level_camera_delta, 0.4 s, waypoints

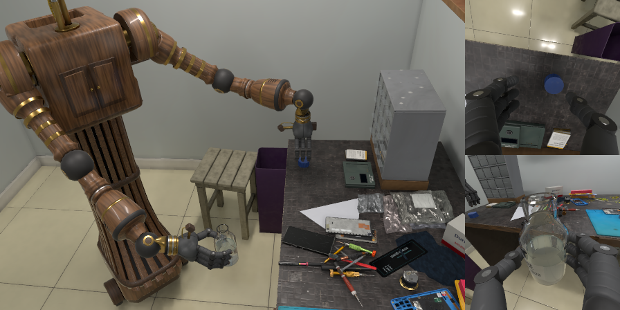R -110 932 806, 95 26 14, 15 0 -99, 63, tips 0 -36 145, 23 43 146, 0 45 146, -23 45 146. L 202 922 1269, 0 100 -1, 9 1 100, 78, tips 0 48 145, 23 -47 147, 0 -47 147, -23 -47 147. Camera 1014, -5 59 81, 100 9 0

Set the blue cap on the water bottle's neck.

R500499500500500500485t500529491i500484498m500484498r500483498 L514522524501494500501t500501500i500500500m500500499r500500500
